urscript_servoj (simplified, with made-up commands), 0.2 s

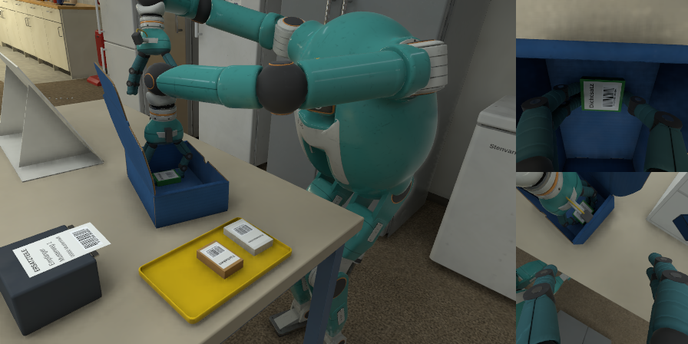R joints 103 81 -64 104 -70 83 -87, 502 -221 193, 5 27 -96, 72 -68 -15, 126, tips 0 -76 146, 12 74 147, -12 74 147. L joints 107 21 -79 66 -93 84 -113, 536 -58 20, 0 1 -100, -100 1 0, 56, tips 0 37 145, 12 -36 147, -12 -36 147. Torso joints 416. Base. Camera 767 733 443, -48 -76 -45, -86 50 7
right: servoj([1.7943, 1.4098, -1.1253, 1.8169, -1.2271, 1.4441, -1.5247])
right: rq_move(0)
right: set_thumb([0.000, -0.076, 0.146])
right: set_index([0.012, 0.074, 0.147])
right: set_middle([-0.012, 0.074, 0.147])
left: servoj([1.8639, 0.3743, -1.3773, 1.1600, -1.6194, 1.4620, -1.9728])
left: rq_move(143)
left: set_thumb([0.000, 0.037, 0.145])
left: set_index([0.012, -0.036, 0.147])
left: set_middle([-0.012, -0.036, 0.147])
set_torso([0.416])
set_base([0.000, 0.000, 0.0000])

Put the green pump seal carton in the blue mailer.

right: set_thumb([0.000, -0.075, 0.146])
right: set_index([0.012, 0.074, 0.146])
right: set_middle([-0.012, 0.074, 0.146])
left: servoj([1.8623, 0.3740, -1.3780, 1.1599, -1.6205, 1.4602, -1.9724])
left: rq_move(173)
left: set_thumb([0.000, 0.034, 0.145])
left: set_index([0.012, -0.033, 0.147])
left: set_middle([-0.012, -0.033, 0.147])
set_base([0.000, 0.000, 0.0002])
